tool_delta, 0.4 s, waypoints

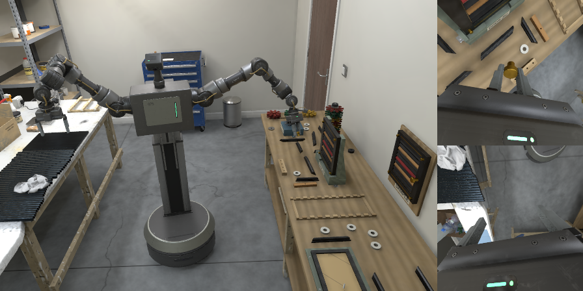R -853 721 1477, 0 100 0, 98 0 18, 110. L 452 1006 1880, 14 90 -41, -78 -15 -61, 26. Base. Camera 2001, -2 49 87, 100 5 0

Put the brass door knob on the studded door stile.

R499498501 L587548559503551475474 B500500500
